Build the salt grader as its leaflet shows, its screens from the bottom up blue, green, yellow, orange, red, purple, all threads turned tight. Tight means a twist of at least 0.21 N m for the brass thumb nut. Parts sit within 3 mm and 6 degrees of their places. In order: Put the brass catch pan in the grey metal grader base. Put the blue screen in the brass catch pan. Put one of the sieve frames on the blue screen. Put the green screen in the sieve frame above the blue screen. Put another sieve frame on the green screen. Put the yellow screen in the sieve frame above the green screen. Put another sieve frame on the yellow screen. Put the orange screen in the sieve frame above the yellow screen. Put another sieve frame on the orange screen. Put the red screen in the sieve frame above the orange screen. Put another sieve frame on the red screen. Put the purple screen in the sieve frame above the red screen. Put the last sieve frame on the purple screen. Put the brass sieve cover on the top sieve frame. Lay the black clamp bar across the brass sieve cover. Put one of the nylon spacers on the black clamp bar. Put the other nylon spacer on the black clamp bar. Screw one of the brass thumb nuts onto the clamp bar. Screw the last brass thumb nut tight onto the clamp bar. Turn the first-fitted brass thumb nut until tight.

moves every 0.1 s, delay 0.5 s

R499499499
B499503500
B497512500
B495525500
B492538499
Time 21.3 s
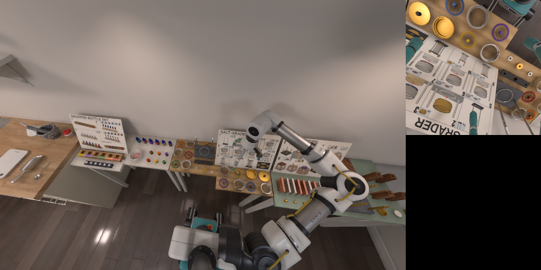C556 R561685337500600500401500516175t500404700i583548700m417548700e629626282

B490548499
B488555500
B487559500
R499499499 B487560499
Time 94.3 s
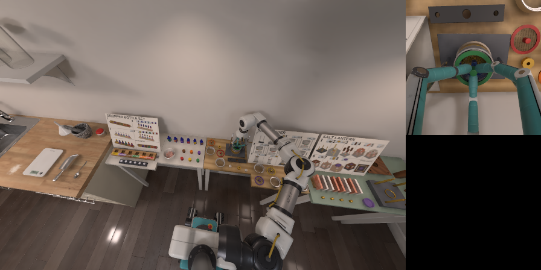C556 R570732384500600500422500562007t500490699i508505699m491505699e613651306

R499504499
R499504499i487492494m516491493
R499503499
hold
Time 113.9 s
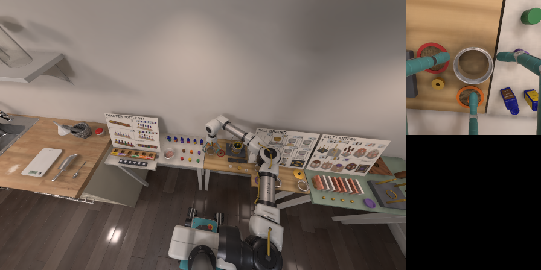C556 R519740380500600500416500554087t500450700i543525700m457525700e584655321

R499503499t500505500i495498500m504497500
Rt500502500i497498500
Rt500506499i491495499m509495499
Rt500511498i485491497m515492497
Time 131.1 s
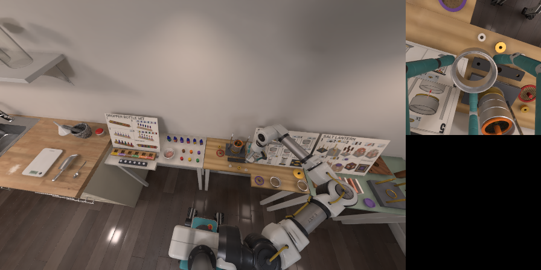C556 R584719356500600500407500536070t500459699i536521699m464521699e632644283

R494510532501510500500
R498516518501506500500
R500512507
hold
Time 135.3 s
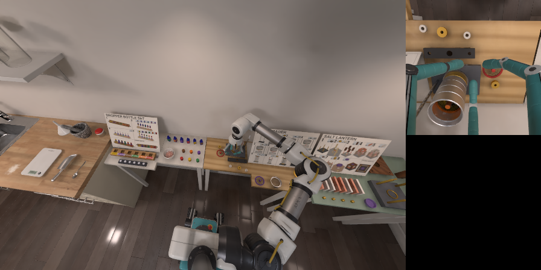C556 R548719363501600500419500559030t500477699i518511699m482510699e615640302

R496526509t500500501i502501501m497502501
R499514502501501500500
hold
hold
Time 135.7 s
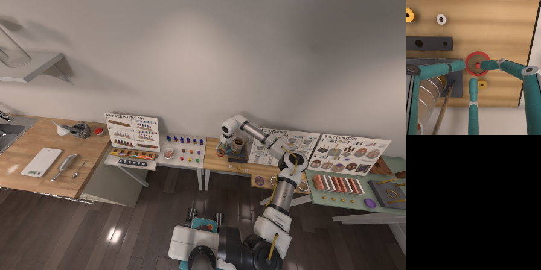C556 R540734375500600499421500562024t500480699i516509699m485508699e602649312

hold
hold
R499505499
R499513499
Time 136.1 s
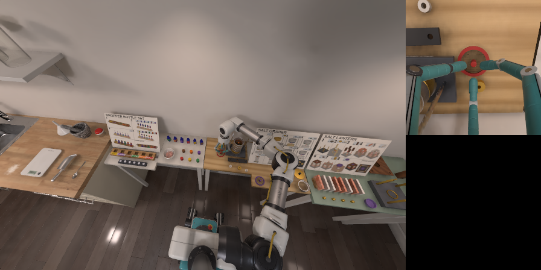C556 R539740377500600500422500562026t500480700i517510700m483510700e600653313

R499519499
R499519500t500503500i497499500m503498500
R499516499t500506500i495498500m508496500
R500512499t500506500i495498500m505497500
Rt500506500i496497500m505497500
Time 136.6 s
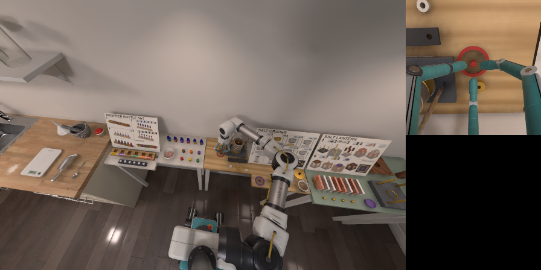C556 R539741377500600500422500563027t500480700i517510700m483510700e600654314

R499502499t500505500i496497500m503498500
Rt500504498i496497498m505497498
Rt500508497i490494496m510494496
Rt500512495i485491493m516491493
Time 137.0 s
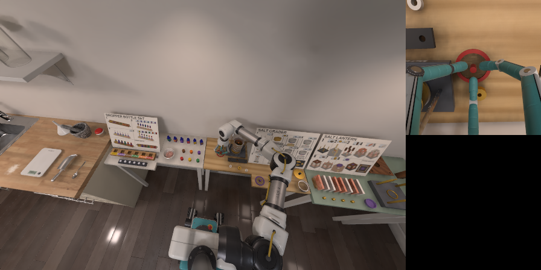C556 R539748377500600500422500562015t500486700i513508700m489507700e600657314

R499496499
R500484497i485492494e504490497
R502470494500499500500
R506456486500498500500
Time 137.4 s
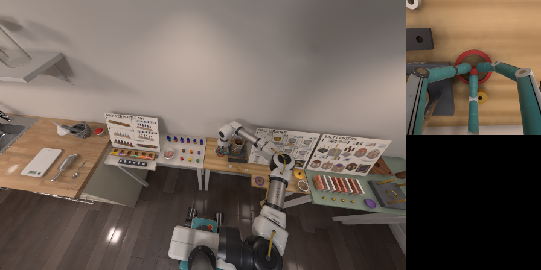C556 R539749377500600500422500562008t500490699i510506699m491505699e600658314

R511450478500497500500i485491494
R518448473
R522449471
R526449474
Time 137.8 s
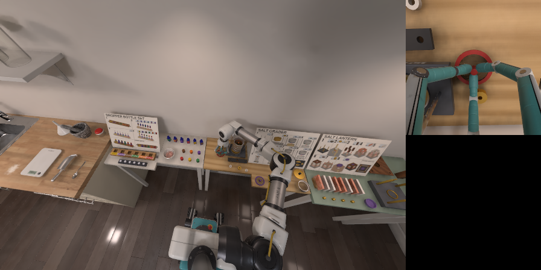C556 R540745376500600500422500562007t500491698i510506699m492505699e601655313

R529450480499501500500
R531453493499502500500
R533458507499503499500
R533467524
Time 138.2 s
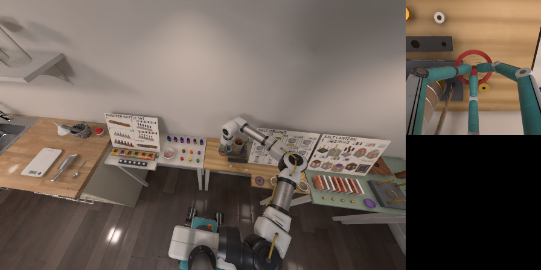C556 R546727368500600501420499560007t500491698i510506699m492505699e611646306

R532478537
R528490541
R522501538
R514511526
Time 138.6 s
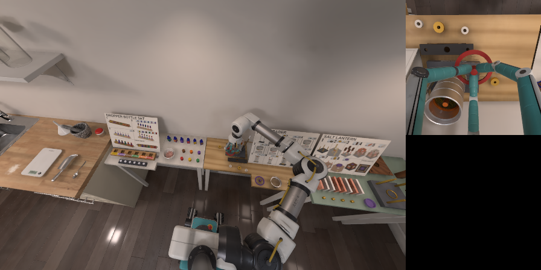C556 R557710365499600501421499562007t500491698i510506699m492505699e618639299

R506516514
R502513505
Re501501499
R499500499501500500500
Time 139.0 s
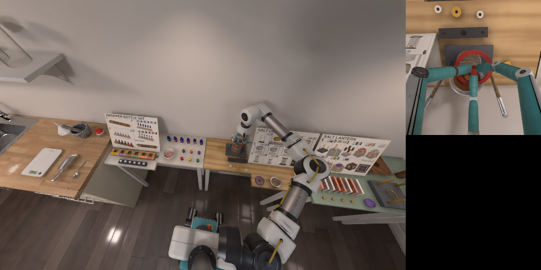C556 R568705379500600499422500563007t500491698i510506699m492505699e614638302

hold
hold
hold
R498500500
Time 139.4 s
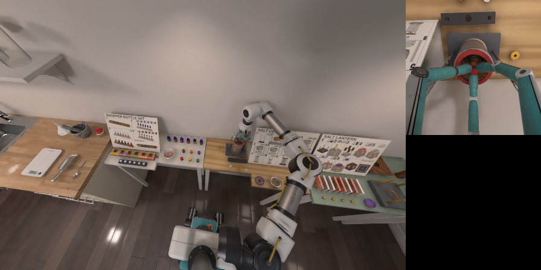C556 R570710383500600500422500562007t500491698i510506699m492505699e612640304

R498502501t500509497m515491493
R498504501
R499505500
R499504499
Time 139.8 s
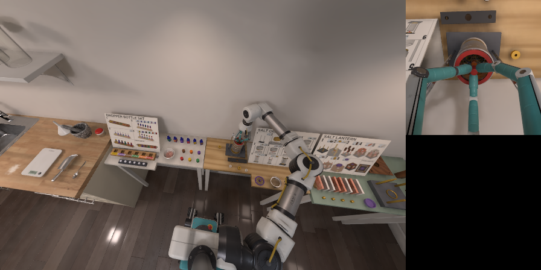C556 R570710383500600500422500562007t500491698i510506699m492505699e612640304

R499504498
R498504499
R498504499
hold
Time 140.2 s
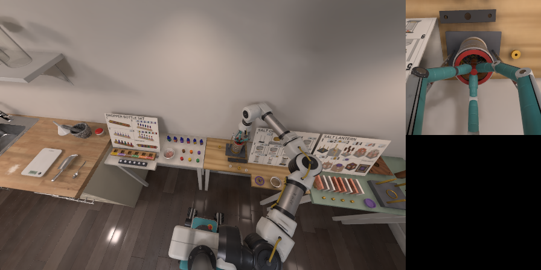C556 R570712383500600500422500562007t500490699i510505699m492505699e612640304

hold
hold
R499499499t500507498i488494496m512494496
Rt500502500i496498499m504498499
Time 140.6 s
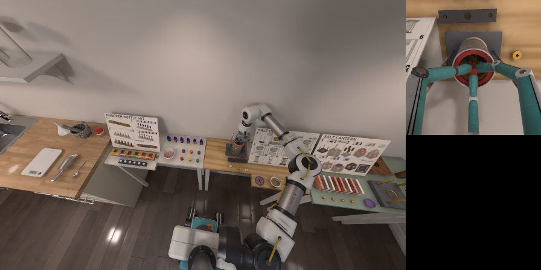C556 R570714383500600500422500562007t500490699i510505699m492505699e612641304

Rt500499500i501500500m499500500
Ri501501500m499501500
R499500499t500498500i501501500m499501500
Rt500498500i501501500m498501500
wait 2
R499497498t500499500i502501500m498501500
R499489498t500492500i507504500m493504500
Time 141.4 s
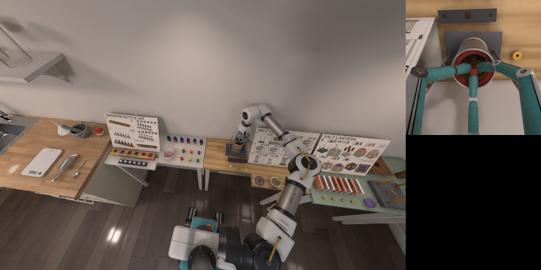C556 R570714383500600500422500562011t500488699i512507699m490506699e612642304

R499481495500499500500t500486500i512507500m488507500
R502478483500496500500t500483500i515508500m485509500
R506481469500493500500t500483500i515509500m485509500
R511489454500491500500t500483500i515509500m485509500
R515497445500489500500t500484500i515509500m485509500
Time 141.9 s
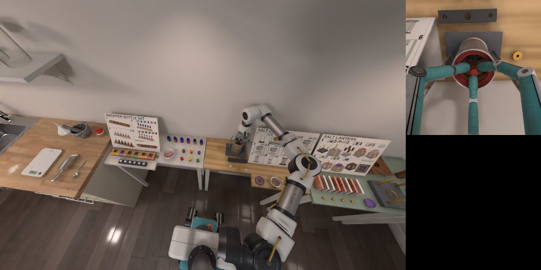C556 R570712383500600500422500562025t500481699i517510699m484509699e612641304

R521505443500490500500t500489500
R527510446499493500500
R533514451
R539517456e531512452
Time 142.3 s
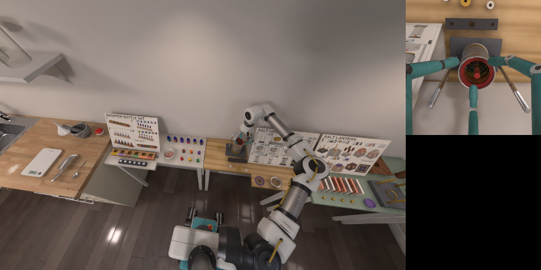C556 R573707371500600501417500555071t500458699i536521699m464521699e620638297

R543519460499502500500e529512449
R545519462499504500500
R546519464499505500500
R547519465499505500500
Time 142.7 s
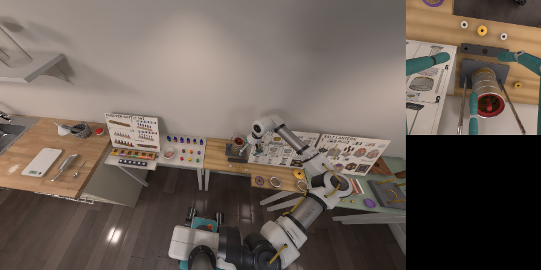C556 R582710354500600501413499548088t500450699i544526699m457525699e633642281

R547520466500505500500
R548521466500505499500
R547522466500505499500
R546523468499506499500
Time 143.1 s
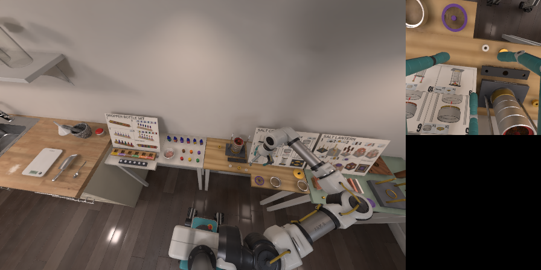C556 R599718341500600501414499552088t500450699i544526699m457525699e643647263

R543525470499506500500
R538526474500505500500
R526527481
R513524490
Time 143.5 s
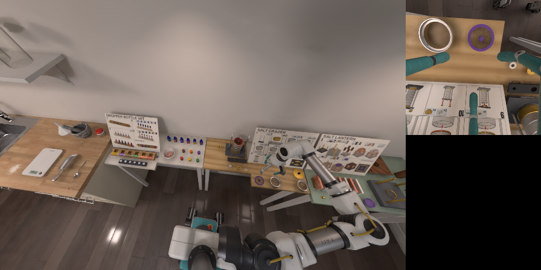C556 R619727327500600501418499558088t500450699i544526699m457525699e648652245

R503516496
hold
R499500499
hold
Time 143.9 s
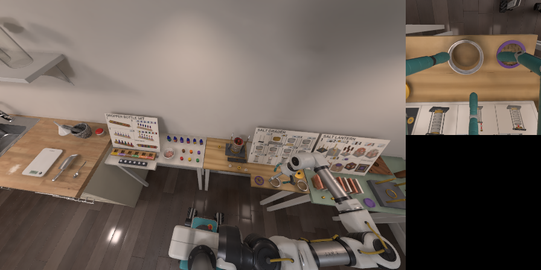C556 R631736320499600500422499562088t500450699i544526699m457525699e648656232

hold
hold
hold
R499507499
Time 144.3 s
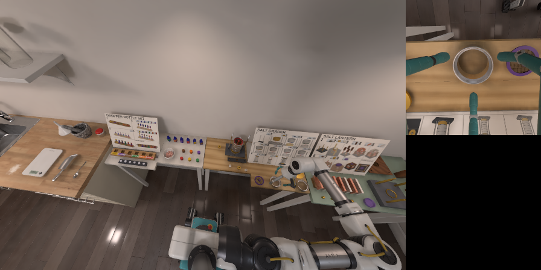C556 R632741319500600500422499562088t500450699i544526699m457525699e648656232

R499516500t500503500i498498500m502498500
R499519499t500505500i496497500m504497500
R499515500t500505500m504497500
R498509499t500505500i496498500m504498500
R498503499t500505500i496498500m504498500
Ri496498500m504498500
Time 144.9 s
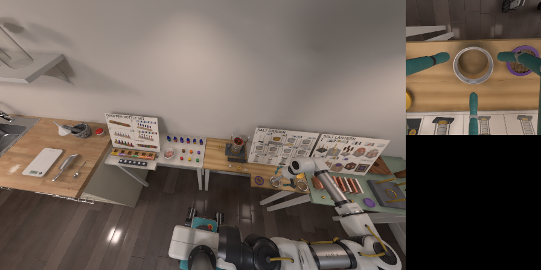C556 R632743319500600500422500562087t500450699i544525699m457525699e649657232

Rt500503500i495497500m505497500
Rt500508499i490494498m510494498
R498497499t500513498i484491497m516491497
R496487501t500512498
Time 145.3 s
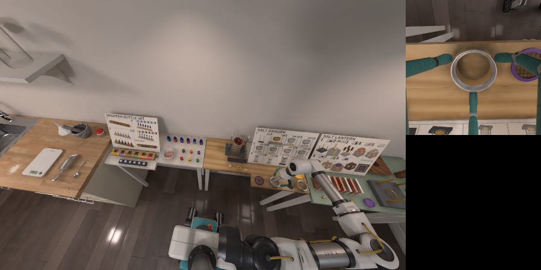C556 R632748319500600500422500562074t500457699i539522699m462522699e648657233

R492476504
R480467512500499499500i485490497
R468463521500498499500
R458464527500497500500e498488536
R454466530500497500500e496486540
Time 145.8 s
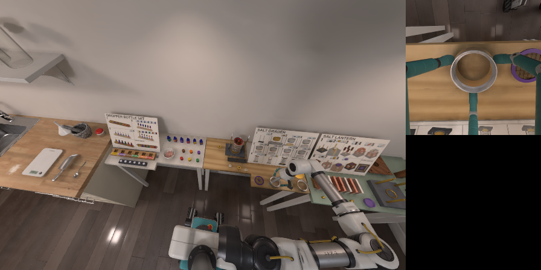C556 R631746319500600500422499562070t500459699i537522699m464521699e648657232

R453467530500497500500e494486543
R453468530500496500500e490486543
R453469531500496500500
R453470531500497500500
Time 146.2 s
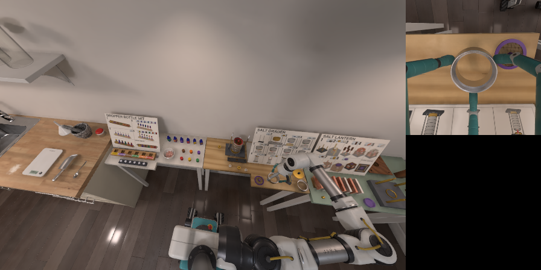C556 R622735326500600501420500560070t500459699i537521699m464521699e648655240

R452471531500497500500
R453471532500497500500
R453471533
R455472535e474485544
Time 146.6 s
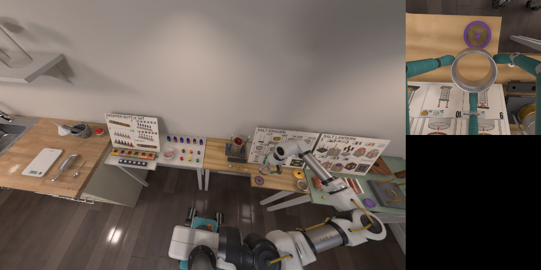C556 R603722338500600500417500556070t500459699i537521699m464521699e644648257

R458473538e471484543
R461475542501501500500e468484542
R467479548501503501500
R473484552501506500500
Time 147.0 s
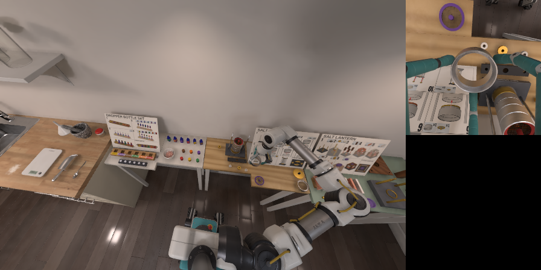C556 R587712350500600500416501554070t500459699i537521699m464521699e637643274

R482493552501507500500
R488501547501507500500
R494510533501505500500
R498515518501503500500
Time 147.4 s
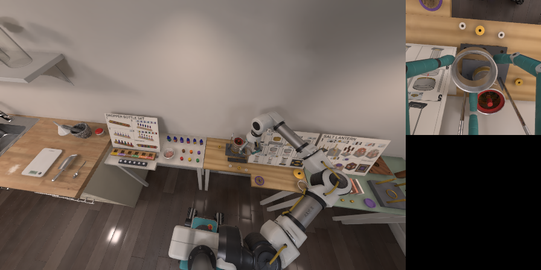C556 R575704364500600500416500555070t500459699i537521699m464521699e625637291

R499512506
R499505501
R499500499
hold
